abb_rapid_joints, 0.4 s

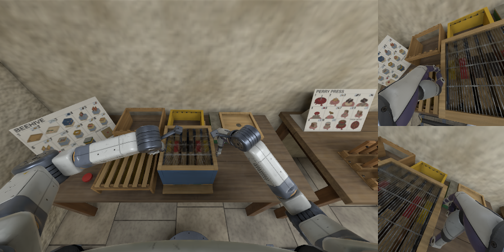R joints 20 28 -27 122 24 -85 45, 508 -132 221, 1 25 -97, 100 -1 0, 65, tips 13 -9 122, 15 99 125, 6 43 74, -10 40 66, -22 39 60. L joints 55 40 -70 127 40 -106 103, 440 127 230, -14 -15 -98, -87 -45 19, 0, tips 33 -78 94, 29 -110 121, 5 -40 64, -10 -38 59, -22 -37 55. Torso joints 791. Base. Head 0 46. Camera 131 0 744, 70 0 -72, 0 -100 0
T_ROB_R: MoveAbsJ [19.8,28.3,-27.0,121.9,23.7,-85.2,45.3], vmax, fine, tool0;
T_ROB_R: g_MoveTo 65.4;
T_ROB_R: Set_thumb [12.6,-9.0,122.0];
T_ROB_R: Set_index [15.1,99.2,125.1];
T_ROB_R: Set_middle [6.5,43.5,74.2];
T_ROB_R: Set_ring [-10.2,40.1,65.7];
T_ROB_R: Set_little [-21.7,38.7,59.8];
T_ROB_L: MoveAbsJ [55.0,39.9,-70.2,127.3,39.5,-105.6,102.6], vmax, fine, tool0;
T_ROB_L: g_MoveTo 0.0;
T_ROB_L: Set_thumb [32.5,-78.4,94.3];
T_ROB_L: Set_index [28.7,-110.1,121.0];
T_ROB_L: Set_middle [5.2,-40.0,63.6];
T_ROB_L: Set_ring [-10.1,-37.6,58.5];
T_ROB_L: Set_little [-22.3,-37.1,54.6];
Set_torso [790.8];
Set_base [0.0,0.0,0.0];
Set_head [0.1,45.9];

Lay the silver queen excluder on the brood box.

T_ROB_R: MoveAbsJ [19.1,28.4,-27.3,121.3,24.2,-83.4,44.6], vmax, fine, tool0;
T_ROB_R: g_MoveTo 50.6;
T_ROB_R: Set_thumb [19.1,-8.0,123.1];
T_ROB_R: Set_index [22.1,91.2,128.1];
T_ROB_R: Set_ring [-10.2,40.2,65.8];
T_ROB_R: Set_little [-21.4,38.7,59.8];
T_ROB_L: MoveAbsJ [54.5,40.9,-70.3,127.0,39.2,-103.2,100.9], vmax, fine, tool0;
T_ROB_L: Set_thumb [32.5,-78.3,94.3];
T_ROB_L: Set_index [39.7,-100.1,124.0];
T_ROB_L: Set_middle [5.2,-40.1,63.6];
T_ROB_L: Set_little [-22.2,-37.0,54.8];
Set_base [0.0,-0.3,0.0];
